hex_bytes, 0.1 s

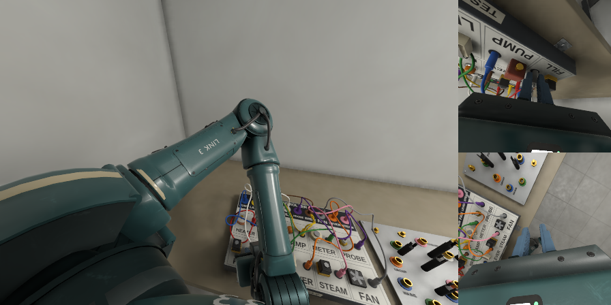R 381 354 9, 23 97 12, 44 1 -90, 22. L 63 480 200, -9 78 61, -99 0 -16, 11. Base. Head 40 34. Camera 540, 0 56 83, 100 0 0

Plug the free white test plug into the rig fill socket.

800800800800800800CD8800800800800800800FFF800800800800800
